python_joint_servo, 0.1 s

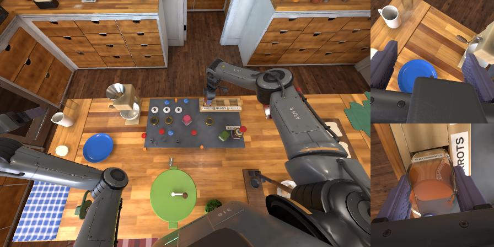R joints 78 31 -113 49 -60 10 46, 588 -363 1009, 0 0 -100, -92 39 0, 58. L joints 41 -3 32 107 1 -102 -33, 612 440 1362, 71 0 -70, 0 -100 0, 94. Torso joints 661. Base. Head -23 69. Camera 211 -22 1768, 33 -14 -93, -40 -92 0
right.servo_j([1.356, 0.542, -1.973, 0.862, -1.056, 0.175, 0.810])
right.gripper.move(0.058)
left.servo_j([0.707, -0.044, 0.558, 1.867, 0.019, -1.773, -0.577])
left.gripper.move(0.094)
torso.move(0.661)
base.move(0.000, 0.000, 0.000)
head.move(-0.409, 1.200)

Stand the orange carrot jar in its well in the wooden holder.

right.servo_j([1.326, 0.519, -1.977, 0.814, -1.033, 0.184, 0.797])
right.gripper.move(0.048)
